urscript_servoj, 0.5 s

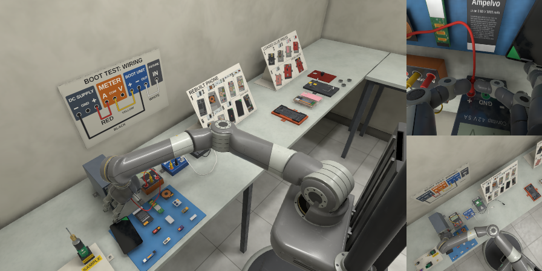R joints 16 91 95 81 109 -120 -154, 726 216 871, 30 -19 -94, 23 96 -12, 3, tips 0 -17 158, 30 94 177, 0 10 162, -30 95 176. Torso joints 716. Base. Camera 84 592 1721, 43 -64 -63, -85 -52 -6
servoj([0.2819, 1.5910, 1.6613, 1.4171, 1.8943, -2.0946, -2.6862])
rq_move(249)
set_thumb([0.000, -0.017, 0.158])
set_index([0.030, 0.094, 0.177])
set_middle([0.000, 0.010, 0.162])
set_ring([-0.030, 0.095, 0.176])
set_torso([0.716])
set_base([0.000, 0.000, 0.0000])

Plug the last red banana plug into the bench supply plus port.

servoj([0.2766, 1.5956, 1.6672, 1.3812, 1.8769, -2.0841, -2.7251])
rq_move(255)
set_thumb([0.000, 0.002, 0.145])
set_index([0.030, 0.094, 0.176])
set_middle([0.000, -0.019, 0.139])
set_ring([-0.030, 0.094, 0.176])
set_base([0.000, 0.000, 0.0004])
